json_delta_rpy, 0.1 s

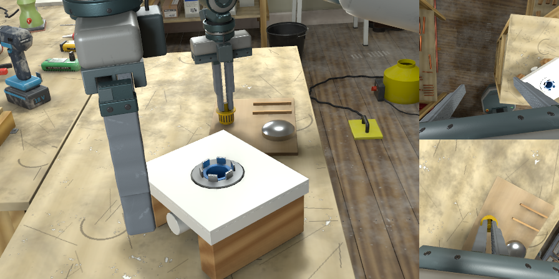R 496 -622 57, -1 0 -100, -100 -3 1, 11. L 710 52 331, 0 0 -100, 0 -100 0, 128. Base. Camera 695 496 613, -12 -86 -50, -98 18 -8

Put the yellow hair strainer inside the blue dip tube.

{"right": {"position": {"x": 0.8, "y": 5.7, "z": 18.8}, "grip": 0.06}}
